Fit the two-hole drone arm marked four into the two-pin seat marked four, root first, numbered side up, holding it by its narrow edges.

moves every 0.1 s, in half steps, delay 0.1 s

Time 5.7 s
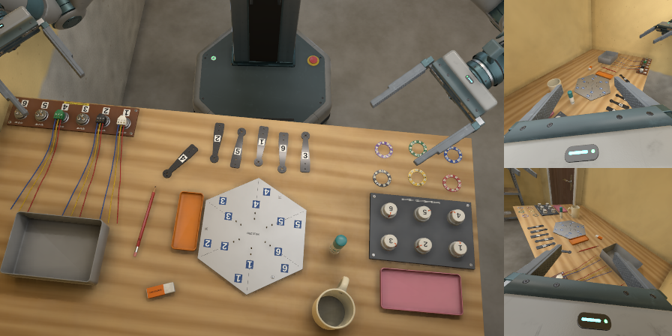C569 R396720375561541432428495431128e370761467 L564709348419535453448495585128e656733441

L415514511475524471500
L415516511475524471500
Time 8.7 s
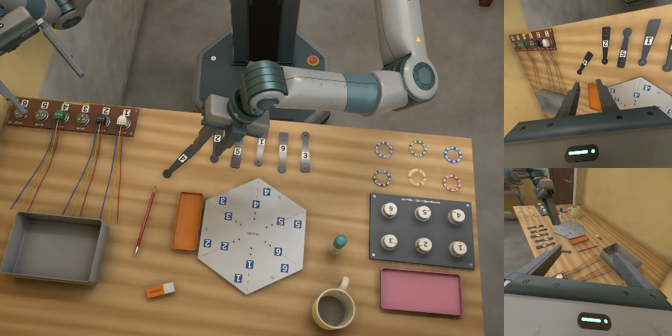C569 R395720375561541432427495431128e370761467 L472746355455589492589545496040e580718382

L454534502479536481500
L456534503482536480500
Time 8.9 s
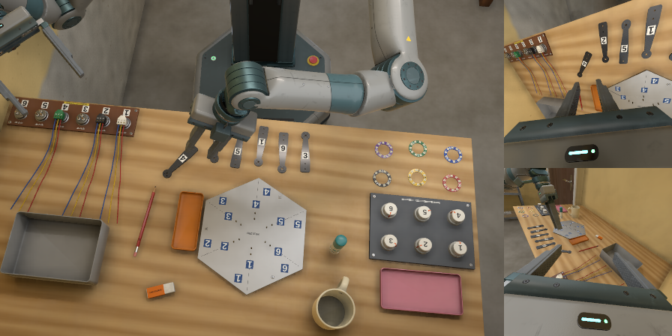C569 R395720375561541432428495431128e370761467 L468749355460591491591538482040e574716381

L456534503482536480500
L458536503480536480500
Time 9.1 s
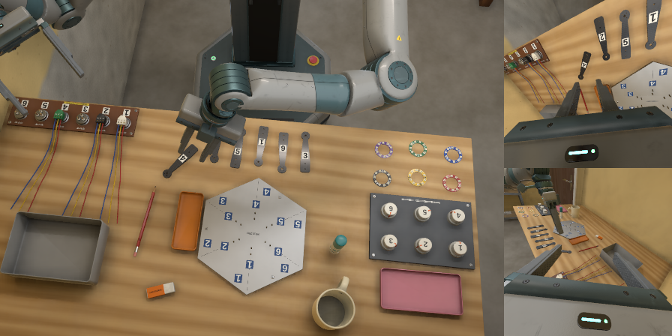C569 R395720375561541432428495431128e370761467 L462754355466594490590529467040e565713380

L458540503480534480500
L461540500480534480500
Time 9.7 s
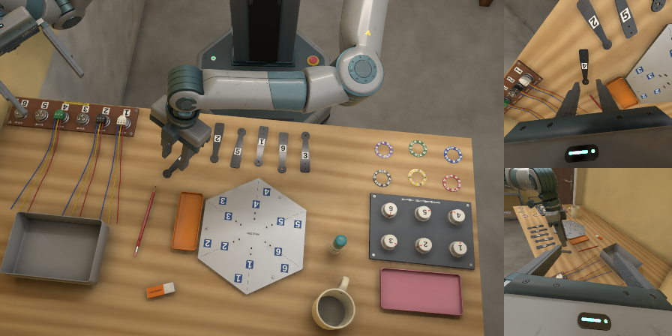C569 R395720375561541432428496431128e370761467 L452764355479596483579507439040e551710381

L487520500492514493500
L489518502495508496500
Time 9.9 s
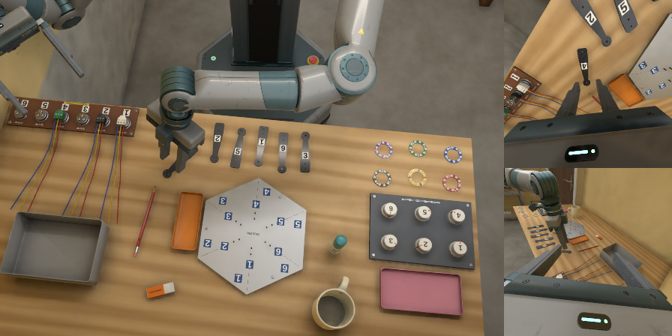C569 R395720375562541432428495431128e370761467 L450767355482597482575501433040e546710381

L492514503
hold
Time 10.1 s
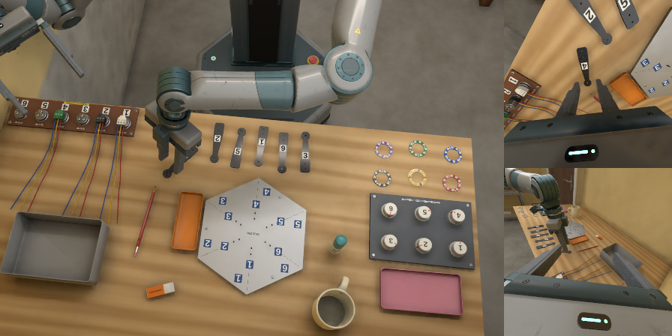C569 R395720375561541432428495431128e370761467 L450769355483597481574500433040e545710382

hold
hold
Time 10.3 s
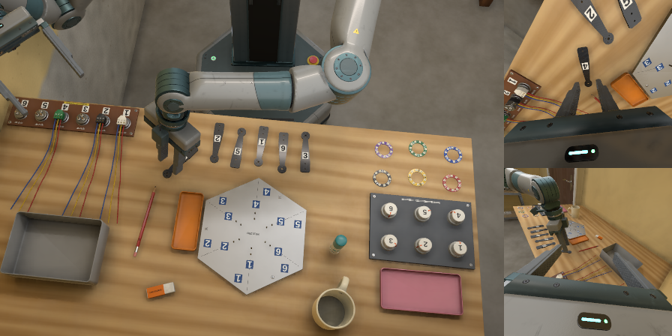C569 R395720375562541432428495431128e370761467 L449769355483597481574500433040e545710382

hold
hold
L503496503
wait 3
L502508501e494514504
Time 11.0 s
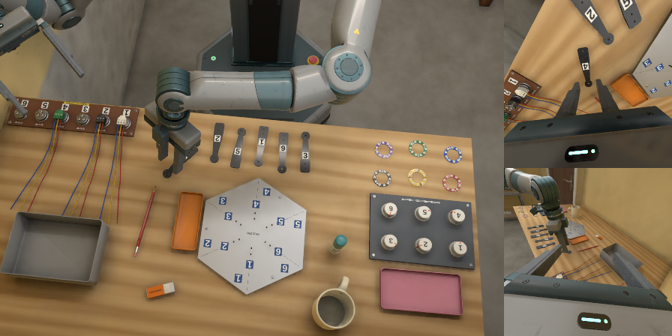C569 R395720375562541432428495431128e370761467 L449769355483597481574500433040e545710382

L503520503
L503530503
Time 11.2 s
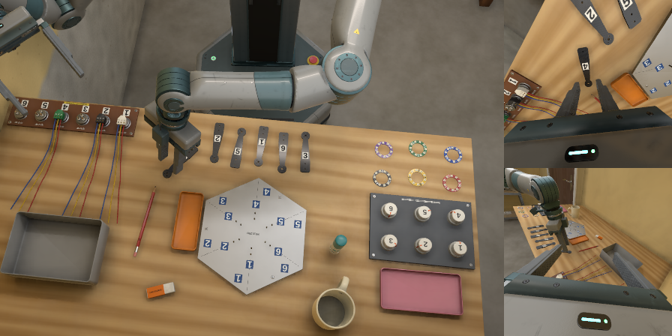C569 R395720375562541432428495431128e370761467 L449769355483597481574500433040e545711382

L501530503
L502524501
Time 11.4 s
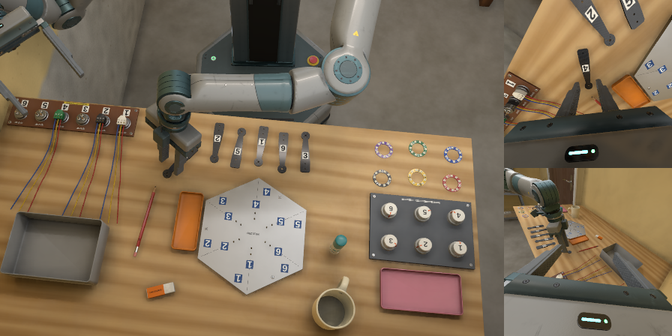C569 R395720375562541432428495431128e370761467 L449772355483597481574500433040e545713382

L501516503
hold
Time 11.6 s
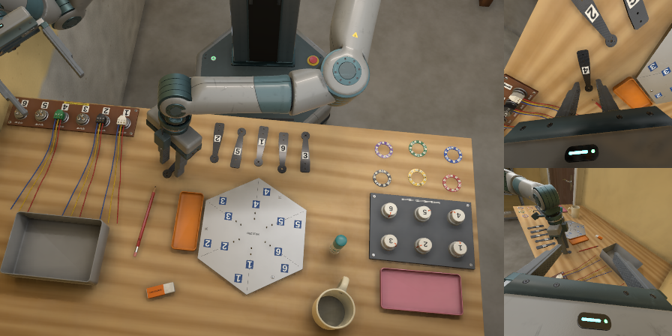C569 R395720375562541432428495431128e370761467 L449775355483597481574500433040e545714383

hold
hold
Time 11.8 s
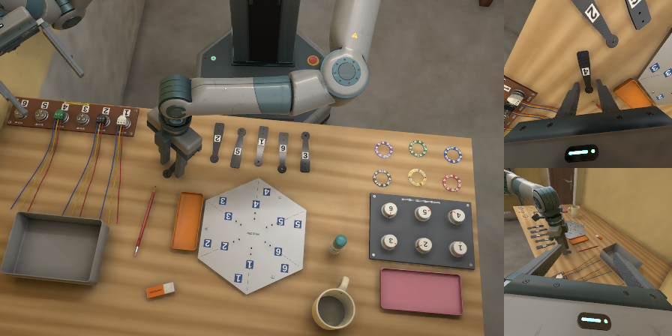C569 R395720375562541432428496431128e370761467 L449776355483597481574500433040e545715383

L502498501500500500460
hold
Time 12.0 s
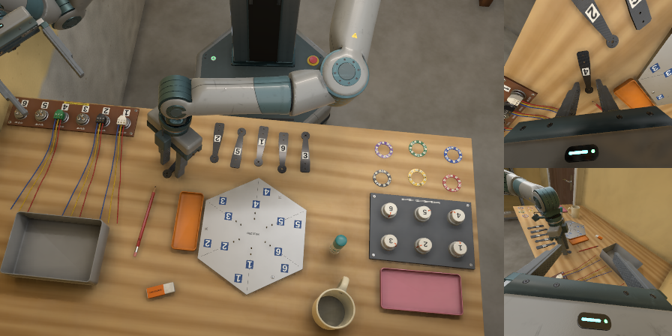C569 R395720375562541432428495431128e370761467 L449776355483597481574500433040e545715383

hold
hold
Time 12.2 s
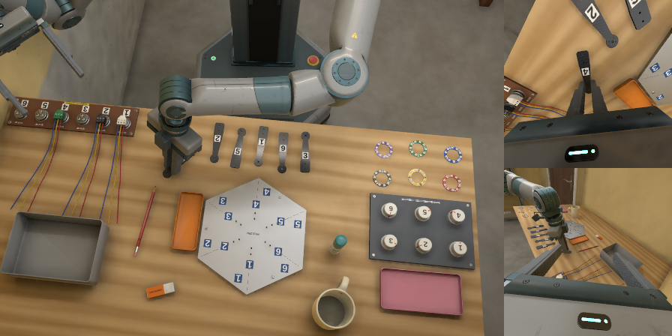C569 R395720375562541432428496431128e370761467 L449776355483597481574500433015e545715383

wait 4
L504490501500498500500
L504482500500494500500
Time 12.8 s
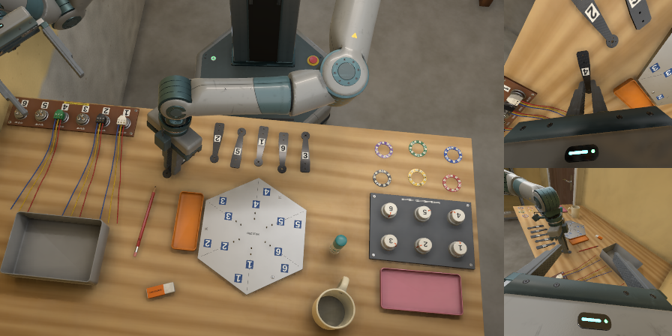C569 R395720375562541432428495431128e370761467 L449776355483597481574500433015e545715383

L508478497500486500500
L513480494500476500500
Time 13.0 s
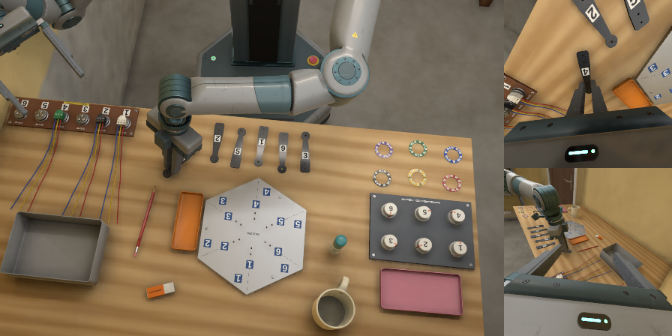C569 R395720375562541432428495431128e370761467 L450774355483597481575500434015e545714383

L518478492500468500500
L522474487500460500500
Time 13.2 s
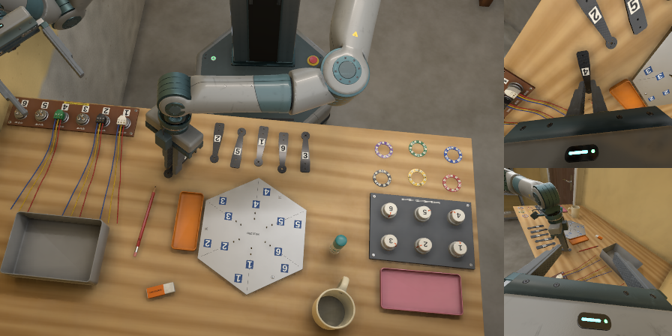C569 R395720375562541432428495431128e370761467 L451773354485597479581500441015e545713383

L527472485500456500500
L529474485500454500500
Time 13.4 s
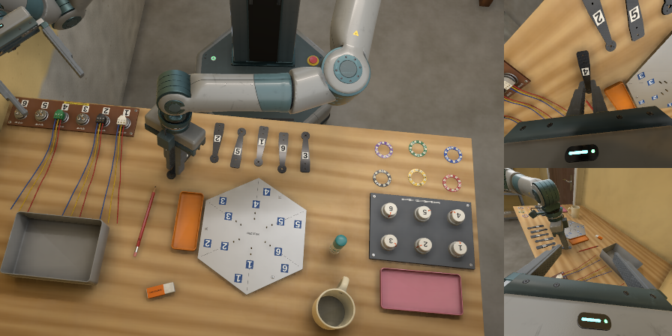C569 R395720375562541432428495431128e370761467 L453771353488597478588500452015e545712382

L531476486498454499500e497500501
L533478487498454499500e497502501
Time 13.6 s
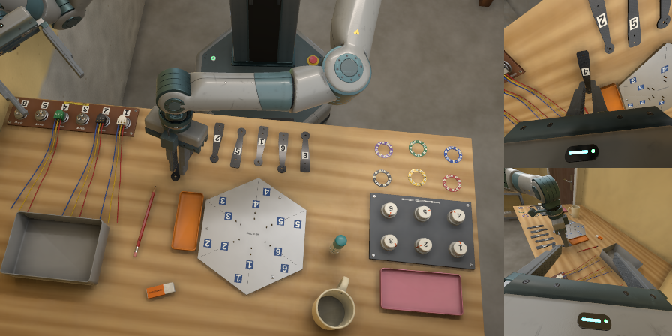C569 R395720375562541432428496431128e370761467 L456768351492597476595500469015e545711382

L535480486500454500500e500498500
L537480486500456500500
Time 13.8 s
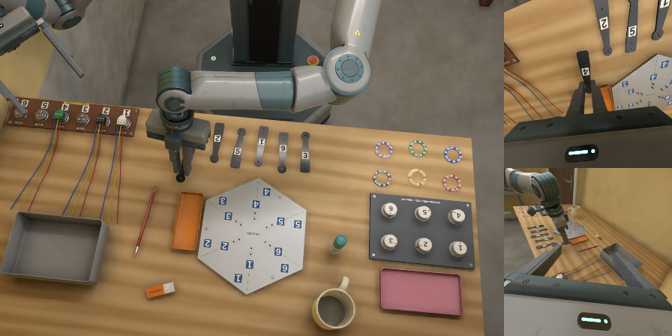C569 R395720375562541432428496431128e370761467 L458767350495597475598500479015e545711382

L539480487500456500500
L539482487500454500500
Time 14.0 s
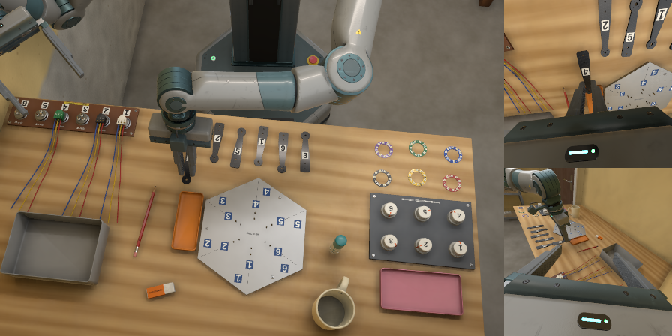C569 R395720375562541433428495431128e370761467 L461765348498597474600500493015e545711382

L539484487500454500500
L538486489500454500500e503486497
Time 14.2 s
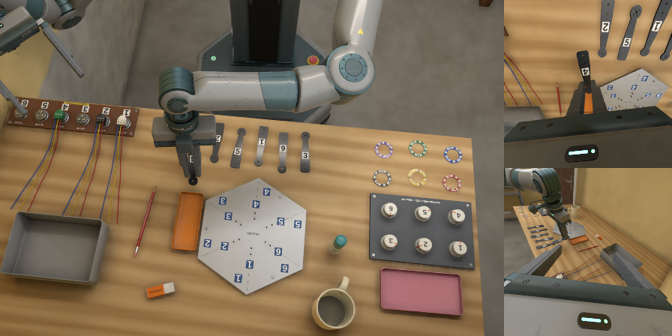C569 R395720375562541432428495431128e370761467 L465764347502597474600500508015e546710381

L540486490498454499500e508474495
L541488492500456500500e507464492
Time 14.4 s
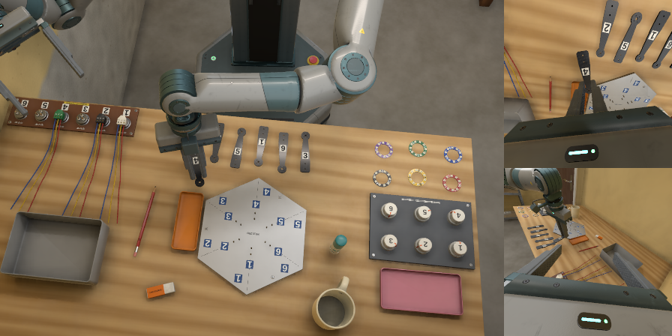C569 R395720375562541432428496431128e370761467 L469762345507597475596500526015e547708381

L541488494500456500500e509462493
L541488494500456500500e505462493
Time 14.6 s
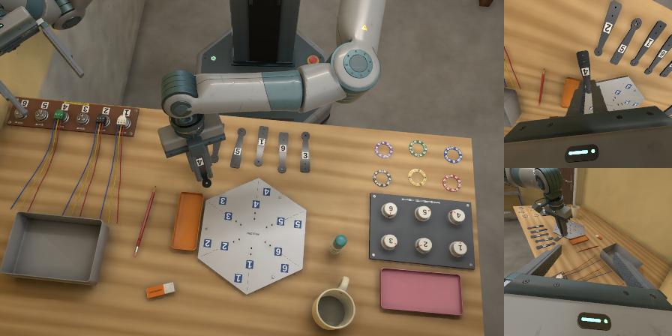C569 R395720375562541432428495431128e370761467 L473761345510597476592500540015e549704380

L538490495500454500500e504464495
L538490495500454500500e508470497
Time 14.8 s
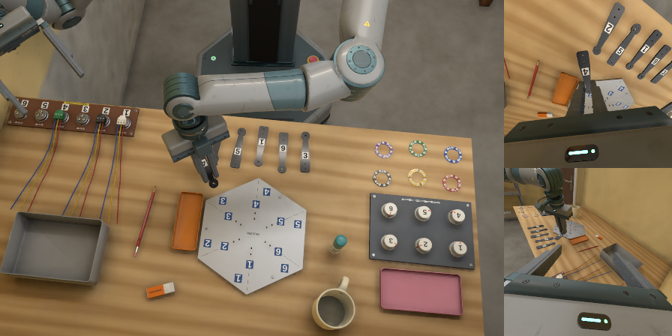C569 R395720375562541432428495431128e370761467 L475761344513596477587500549015e549702380

L537492497502454501500e508466497
L537492497500454500500e503472497
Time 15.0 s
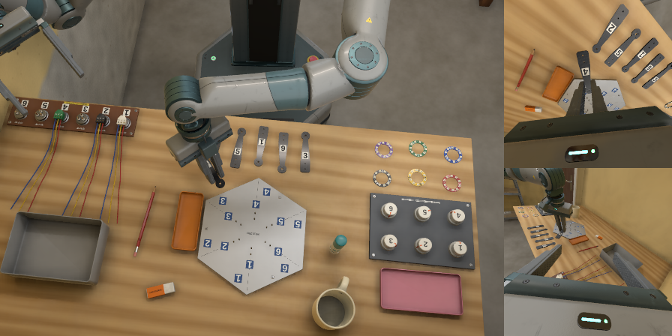C569 R395720375562541432428496431128e370761467 L479760344516597479579500562015e550699379

L537492499500456500500e505476498
L534494500500456500500e507472498
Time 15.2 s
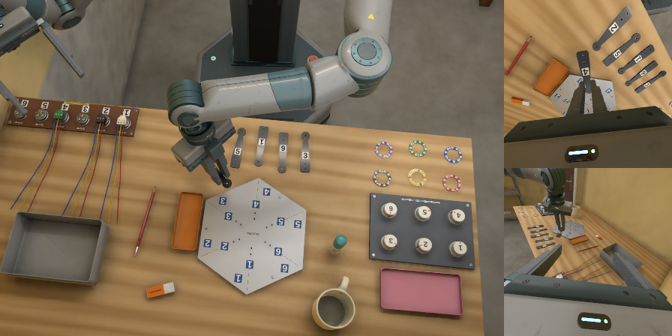C569 R395720375562541432428496431128e370761467 L483760343519597483566500575015e551695379

Re501500498 L533494502500454500500
L533494502500454500500
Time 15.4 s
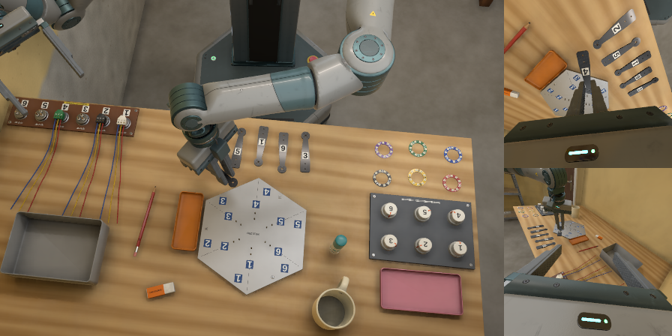C569 R395720375561541432428496431128e370761467 L485760343521597485558500582015e552694379

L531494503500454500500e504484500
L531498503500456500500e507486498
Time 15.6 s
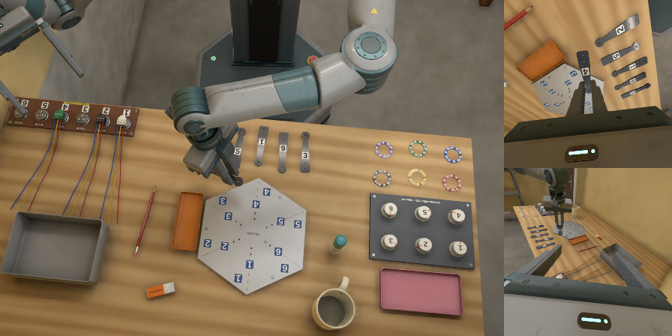C569 R395720375562541432428495431128e370761467 L488759343524597489542500591015e553691378

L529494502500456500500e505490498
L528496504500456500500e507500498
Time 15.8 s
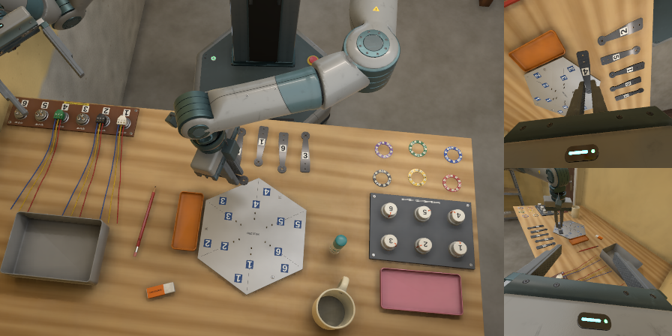C569 R395720375562541432428495431128e370761467 L490759343525597492532500595015e554690378

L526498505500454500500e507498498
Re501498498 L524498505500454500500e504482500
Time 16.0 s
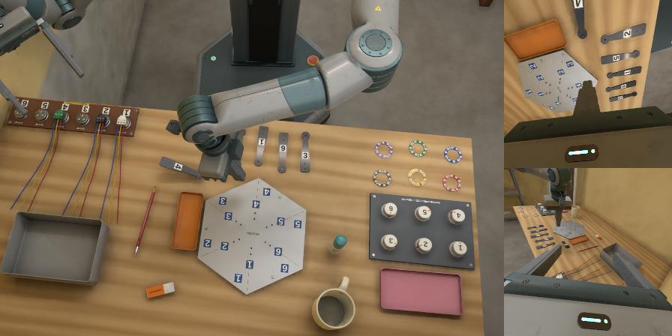C569 R395720375562541432428496431128e370761467 L493759343526597496514500599000e555690378

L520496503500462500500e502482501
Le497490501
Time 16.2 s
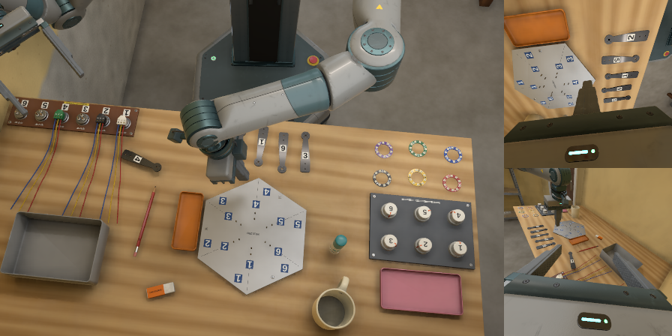C569 R395720375562541432428495431128e370761467 L495759344526597499503500600000e555689378

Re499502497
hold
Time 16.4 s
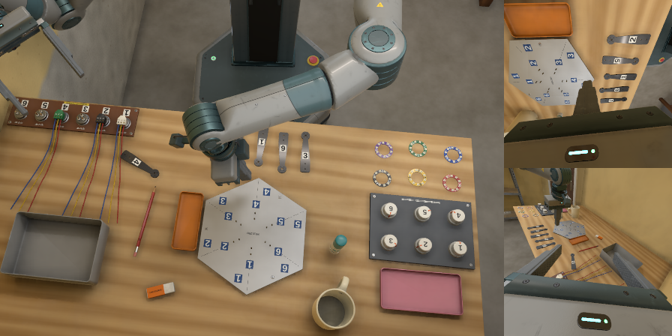C569 R395720375561541432427496431128e370761467 L496759344526597501497500600000e556687378

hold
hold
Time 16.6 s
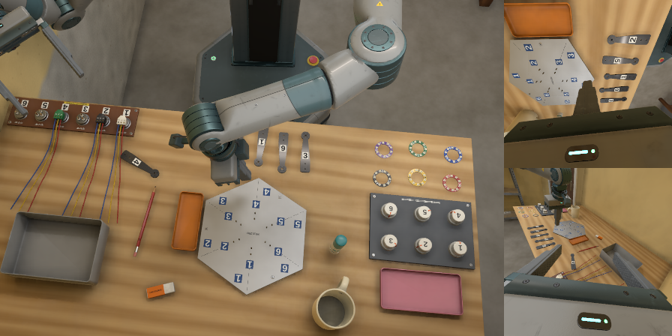C569 R395720375562541432428495431128e370761467 L496758344526597501497500600000e556686378

hold
L485498507502504505500
L463498512505508510538
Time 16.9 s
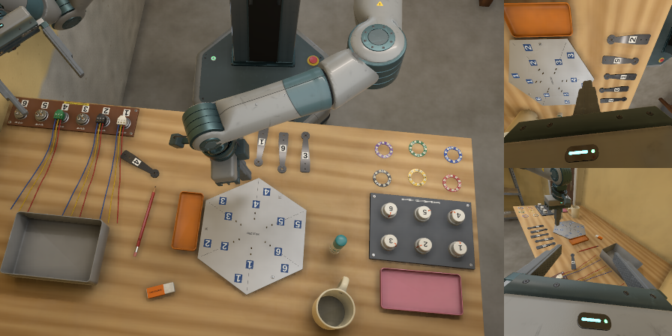C569 R395720375562541432428495431128e370761467 L495759344526597501498500600000e556687378

L435500518507514515500
L415502526509518521500
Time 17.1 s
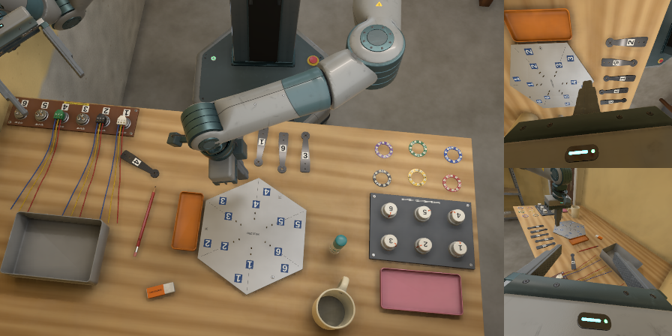C569 R395720375562541432428495431128e370761467 L491759345522597502501498600000e553687378

L394502531510524525500
L385502532510526530500
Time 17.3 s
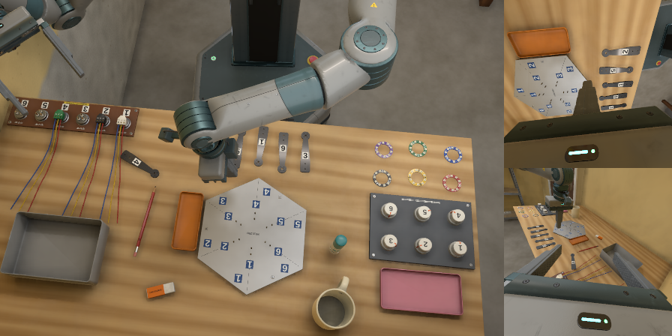C569 R395720375561541432428496431128e370761467 L483759347516599504507495600000e549689379

L378504535510528531500
L378506535510528531500
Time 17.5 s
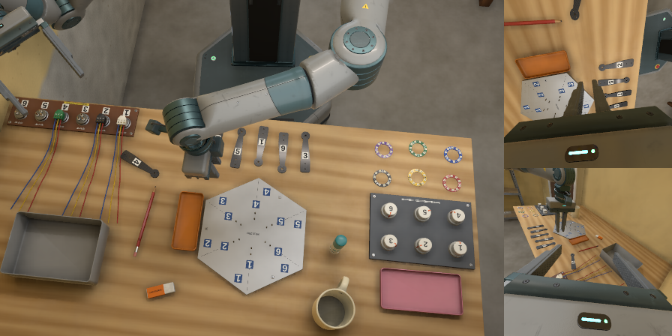C569 R395720375561541432428496431128e370761467 L475759349510599505514493599036e546690380

L376508534507528533500
L376508534506526534500
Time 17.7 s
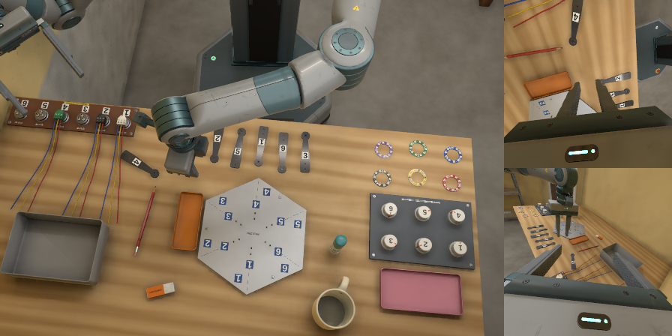C569 R395720375561541432428495431128e370761467 L460760353498600509526492596038e538693382

L378512535504526534500
L380512534503526533500
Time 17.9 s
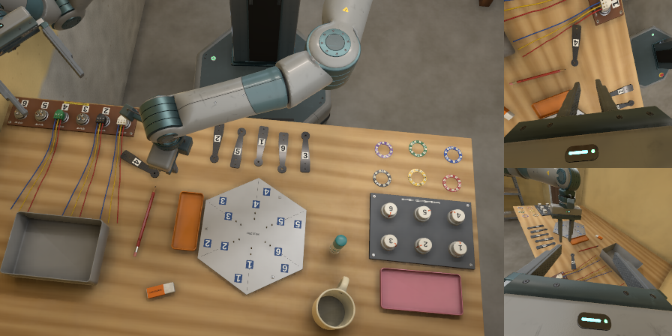C569 R395720375561541432428495431128e370761467 L452761355491599511533492594038e535695383

L390516531501524532500
L402516527499520530500
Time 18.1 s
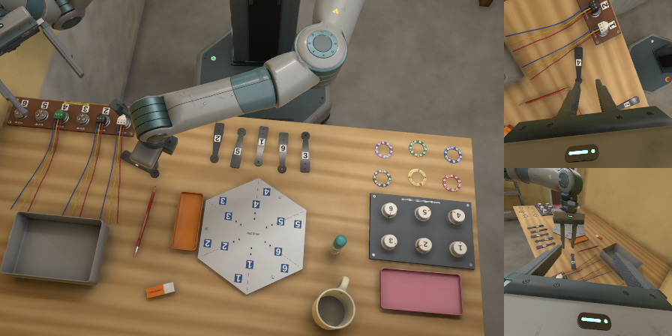C569 R395720375561541432428495431128e370761467 L440762358483598514541494591038e530698385

L423520522499516525500
L441518516499514519500
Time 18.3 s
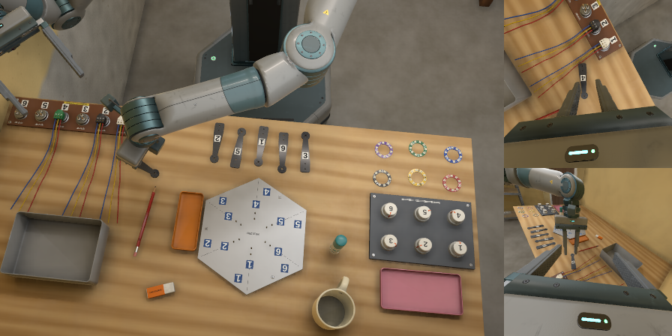C569 R395720375561541432428496431128e370761467 L431764360475595516548498588038e525701387

L462516511500508513500
L476512508
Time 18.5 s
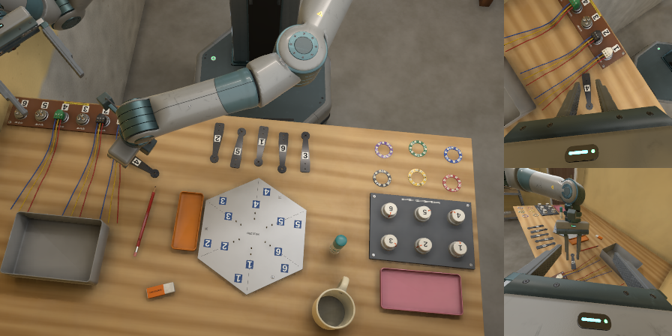C569 R395720375561541432428495431128e370761467 L424766362469594517552501586038e522703389

hold
L499502504
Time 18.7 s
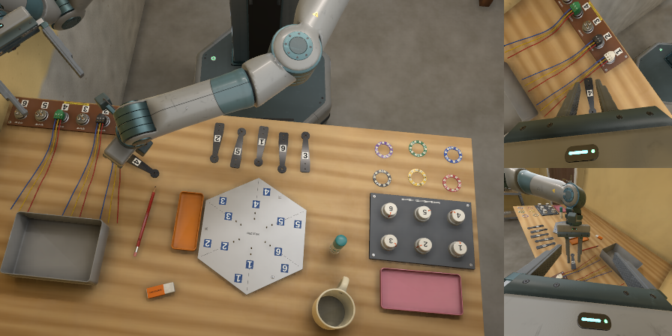C569 R395720375561541432428495431128e370761467 L422767363467593517553503585038e520704390

hold
hold
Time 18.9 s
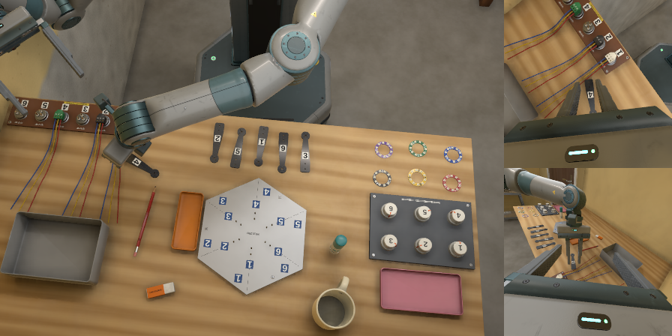C569 R395720375562541432428495431128e370761467 L421768363467593517553503585038e519705390

L501510503
L501522503
